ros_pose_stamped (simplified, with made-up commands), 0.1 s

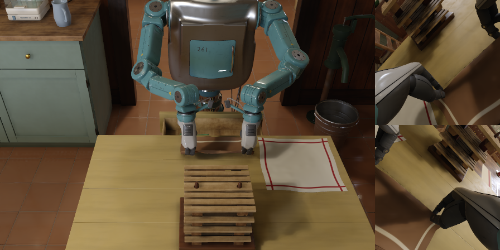R 627 -99 836, -33 0 -95, 95 0 -33, 0, tips 16 40 123, 18 54 124, 6 45 63. L 627 96 836, -34 0 -94, -94 1 34, 0, tips 15 -38 125, 16 -52 126, 6 -45 63. Base. Camera 1661 -116 1779, -78 0 -62, 0 100 0
right_pose: {position: {x: 0.6267, y: -0.0986, z: 0.8356}, orientation: {x: -0.698, y: -0.697, z: 0.116, w: 0.119}}
right_gripper: {position: 0.0000}
right_thumb: {thumb_x: 0.0160, thumb_y: 0.0405, thumb_z: 0.1233}
right_index: {index_x: 0.0182, index_y: 0.0541, index_z: 0.1241}
right_middle: {middle_x: 0.0063, middle_y: 0.0453, middle_z: 0.0626}
left_pose: {position: {x: 0.6266, y: 0.0961, z: 0.8363}, orientation: {x: 0.694, y: -0.699, z: -0.121, w: 0.121}}
left_gripper: {position: 0.0000}
left_thumb: {thumb_x: 0.0145, thumb_y: -0.0379, thumb_z: 0.1252}
left_index: {index_x: 0.0165, index_y: -0.0518, index_z: 0.1257}
left_middle: {middle_x: 0.0064, middle_y: -0.0448, middle_z: 0.0628}
base: {forward: 0.0000, left: 0.0000, turn_left: 0.000}

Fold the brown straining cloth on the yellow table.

right_pose: {position: {x: 0.6411, y: -0.0990, z: 0.8269}, orientation: {x: -0.695, y: -0.693, z: 0.133, w: 0.135}}
right_thumb: {thumb_x: 0.0173, thumb_y: 0.0554, thumb_z: 0.1172}
right_index: {index_x: 0.0190, index_y: 0.0407, index_z: 0.1185}
right_middle: {middle_x: 0.0063, middle_y: 0.0446, middle_z: 0.0627}
left_pose: {position: {x: 0.6412, y: 0.0963, z: 0.8270}, orientation: {x: 0.691, y: -0.696, z: -0.138, w: 0.137}}
left_gripper: {position: 0.0001}
left_thumb: {thumb_x: 0.0171, thumb_y: -0.0591, thumb_z: 0.1169}
left_index: {index_x: 0.0201, index_y: -0.0313, index_z: 0.1166}
left_middle: {middle_x: 0.0064, middle_y: -0.0448, middle_z: 0.0627}
